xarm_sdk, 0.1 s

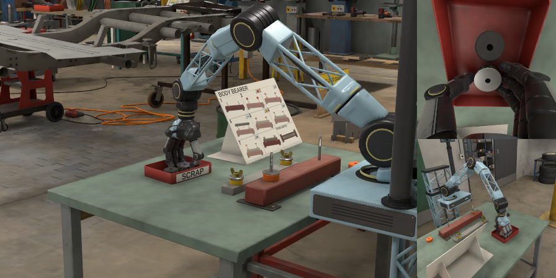R 835 -78 29, 4 0 -100, 99 -14 4, 55, tips 0 -38 176, 30 33 177, 0 40 179, -30 33 177. Base. Camera -617 1790 727, 57 -79 -25, -81 -59 0
arm.set_servo_cartesian([835.5, -77.9, 28.7, 177.9, -0.2, 82.2])
arm.set_gripper_position(307)
arm.move_thumb(0.0, -37.9, 175.6)
arm.move_index(30.3, 33.3, 177.4)
arm.move_middle(0.0, 40.4, 178.9)
arm.move_ring(-30.3, 33.4, 177.4)
base.move(0.0, 0.0, 0.0)

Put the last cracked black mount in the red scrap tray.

arm.set_servo_cartesian([835.5, -78.0, 28.5, 177.9, -0.2, 82.2])
arm.set_gripper_position(374)
arm.move_thumb(0.0, -47.9, 175.6)
arm.move_index(30.3, 41.0, 178.3)
arm.move_middle(0.0, 42.4, 178.9)
arm.move_ring(-30.3, 41.1, 178.3)
base.move(0.1, 0.0, 0.0)
